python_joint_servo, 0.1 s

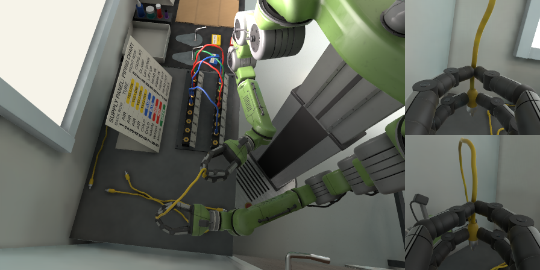R joints -68 -53 33 113 60 73 -21, 382 -35 1043, 98 10 16, 10 -99 5, 0, tips 18 -3 146, 18 8 147, -18 11 145, -18 -11 145. L joints -12 -17 15 97 104 -27 11, 569 -3 993, 81 -57 14, -58 -80 15, 0, tips 18 8 147, 18 -6 147, -18 -11 145, -18 11 145. Torso joints 710. Base. Camera 511 101 1776, -23 -31 -92, -84 54 3
right.servo_j([-1.193, -0.934, 0.584, 1.964, 1.054, 1.283, -0.372])
right.gripper.move(0.000)
right.move_thumb(0.018, -0.003, 0.146)
right.move_index(0.018, 0.008, 0.147)
right.move_middle(-0.018, 0.011, 0.145)
right.move_ring(-0.018, -0.011, 0.145)
left.servo_j([-0.203, -0.293, 0.268, 1.691, 1.817, -0.469, 0.193])
left.gripper.move(0.000)
left.move_thumb(0.018, 0.008, 0.147)
left.move_index(0.018, -0.006, 0.147)
left.move_middle(-0.018, -0.011, 0.145)
left.move_ring(-0.018, 0.011, 0.145)
torso.move(0.710)
base.move(0.000, 0.000, 0.000)

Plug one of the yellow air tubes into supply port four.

right.servo_j([-1.196, -0.933, 0.585, 1.964, 1.053, 1.285, -0.374])
right.move_thumb(0.019, 0.030, 0.122)
right.move_index(0.018, -0.040, 0.106)
right.move_middle(-0.018, -0.033, 0.111)
right.move_ring(-0.018, 0.033, 0.112)
left.servo_j([-0.204, -0.290, 0.257, 1.696, 1.844, -0.469, 0.169])
left.move_thumb(0.019, -0.028, 0.122)
left.move_index(0.018, 0.041, 0.106)
left.move_middle(-0.018, 0.032, 0.112)
left.move_ring(-0.018, -0.032, 0.112)
base.move(-0.001, 0.001, -0.005)
